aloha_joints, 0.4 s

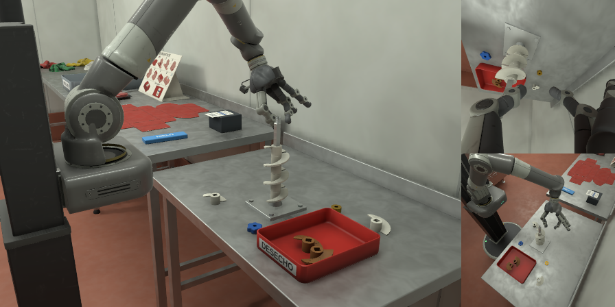R joints 9 36 41 95 -79 84 11, 646 88 267, 18 -43 -89, 95 32 4, 44, tips 0 -35 176, 30 124 157, 0 32 178, -30 125 157. Torso joints 741. Camera -141 -956 610, 47 82 -33, 86 -50 -1
[0.158, 0.631, 0.722, 1.654, -1.378, 1.462, 0.187, 0.29, 0.000, -0.035, 0.176, 0.030, 0.124, 0.157, 0.000, 0.032, 0.178, -0.030, 0.125, 0.157, 0.741]

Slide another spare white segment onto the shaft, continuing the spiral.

[0.211, 0.778, 0.661, 1.374, -1.343, 1.561, 0.123, 0.29, 0.000, -0.035, 0.176, 0.030, 0.125, 0.157, 0.000, 0.032, 0.178, -0.030, 0.125, 0.157, 0.741]
